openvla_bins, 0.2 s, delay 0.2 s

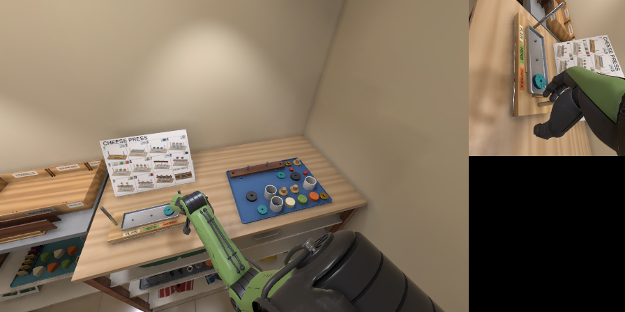R -204 233 754, 14 47 87, -94 -22 27, 54, tips 15 12 124, 24 81 125, 6 81 125, -10 40 66. Base. Head -38 41. Camera 1644, 0 -75 -66

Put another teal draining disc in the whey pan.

161 125 133 119 153 157 145 128 128 128 128 128 128 128 128 128 128 128 128 128 128 128 128 128
